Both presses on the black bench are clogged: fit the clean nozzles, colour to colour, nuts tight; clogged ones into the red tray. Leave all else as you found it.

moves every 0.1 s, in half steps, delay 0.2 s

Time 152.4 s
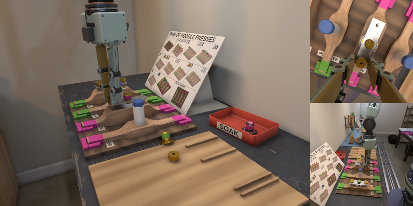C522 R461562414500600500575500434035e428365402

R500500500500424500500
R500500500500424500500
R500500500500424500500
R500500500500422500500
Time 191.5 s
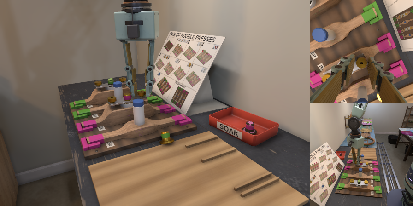C522 R484562425500600500600500497035e436372405

R500500500500424500500
R500500500500422500500
R500500500500420500500
R500500500500420500500
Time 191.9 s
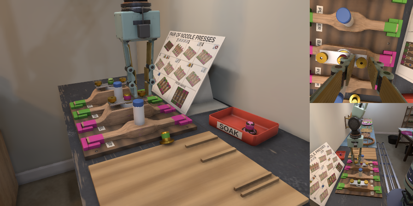C522 R484562425500600500584500554035e436371405

R500500500500422500500
R500500500500424500500
R500500500500424500500
R500500500500426500500
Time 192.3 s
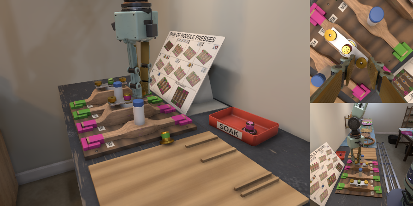C522 R483562425500600500538500593035e436371406

R500500500500432500500
R500500500500450500500
R500500500500476500500
hold
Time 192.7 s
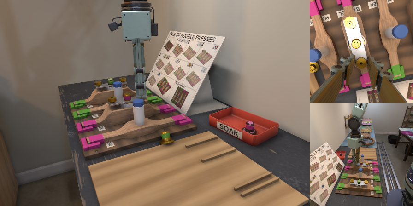C522 R484562425500600500488500599035e436372406

hold
R502500500500502500481
hold
R500500500
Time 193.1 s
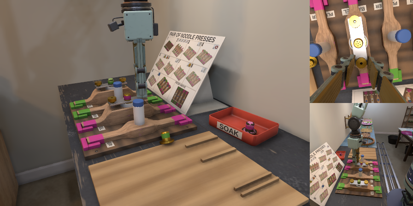C522 R484562425500600500486500599035e436371406

hold
hold
hold
hold
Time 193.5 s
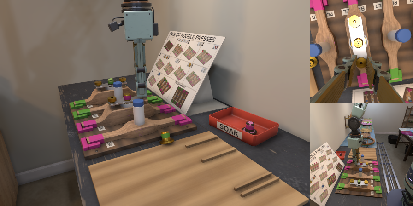C522 R484562425500600500486500599025e436371406

hold
R500500500500526500500
R500500500500554500500
R500500500500568500500
R500500500500574500500
R500500500500576500500
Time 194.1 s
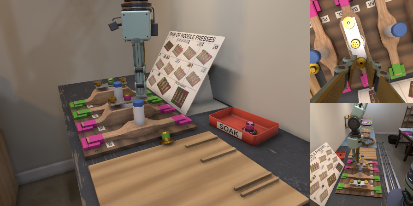C522 R484562425500600500513500599025e436372406

R500500500500578500500
R500500500500578500500
R500500500500576500500
R500500500500576500500
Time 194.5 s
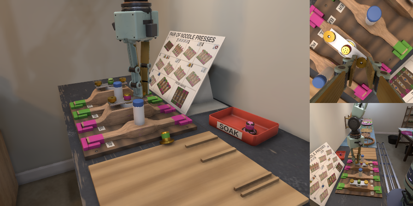C522 R484562425500600500567500574025e436371406

R500500500500578500500
R500500500500578500500
R500500500500580500500
R500500500500580500500
